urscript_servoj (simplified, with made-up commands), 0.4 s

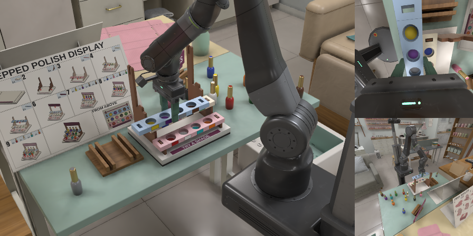R joints -20 29 106 0 45 117, 442 70 151, -1 0 -100, 99 -14 -1, 48. Torso joints 539. Base. Camera -408 765 921, 62 -53 -58, -67 -74 -3
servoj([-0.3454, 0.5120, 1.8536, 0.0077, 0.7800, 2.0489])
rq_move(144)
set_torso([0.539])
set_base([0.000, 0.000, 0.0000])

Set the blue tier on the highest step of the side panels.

servoj([-0.1627, 0.5647, 1.6562, 0.0006, 0.9206, 1.8559])
rq_move(165)
set_base([0.000, 0.000, -0.0001])
